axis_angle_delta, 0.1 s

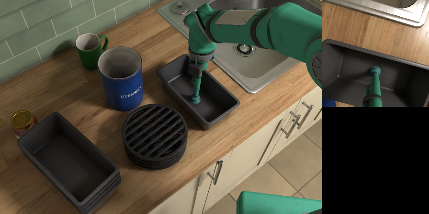R 453 340 5, 0 0 -100, -34 -94 0, 0. Camera -198 359 911, 56 8 -83, 13 -99 0

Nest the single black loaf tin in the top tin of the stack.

position: -0.7 -0.3 3.4; rotation: -0.04 -0.05 1.00 0.5
